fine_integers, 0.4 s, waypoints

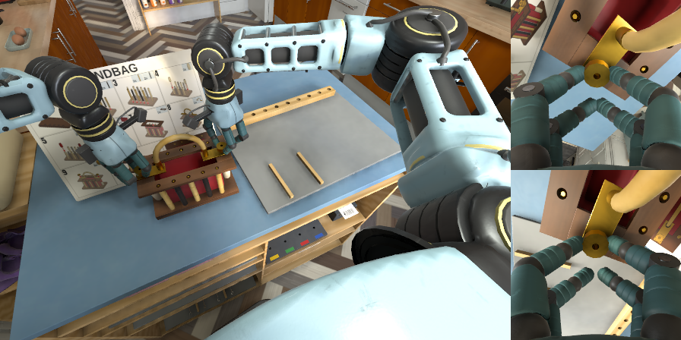R 486 -175 146, 0 0 -100, 97 25 0, 19, tips 19 -18 130, 19 17 131, -19 9 128, -19 -10 128. L 504 48 147, 0 0 -100, -90 -44 0, 18, tips 19 18 130, 19 -17 131, -19 -5 126, -19 6 127. Base. Head -31 54. Camera 118 -38 559, 51 -30 -81, -51 -86 0
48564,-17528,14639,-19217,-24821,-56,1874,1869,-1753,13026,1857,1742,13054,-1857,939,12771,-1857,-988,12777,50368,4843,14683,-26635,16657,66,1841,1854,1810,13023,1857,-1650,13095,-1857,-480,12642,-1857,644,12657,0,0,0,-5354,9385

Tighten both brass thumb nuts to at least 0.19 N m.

46954,-17290,14745,-27891,-14433,-75,256,1892,882,11765,1857,-2085,10751,-1857,-1735,11152,-1857,1684,11153,52135,4734,14689,-15493,27303,-35,259,1874,-663,11879,1857,2075,10783,-1857,1802,11186,-1857,-1720,11213,12,13,-4,-5357,9385
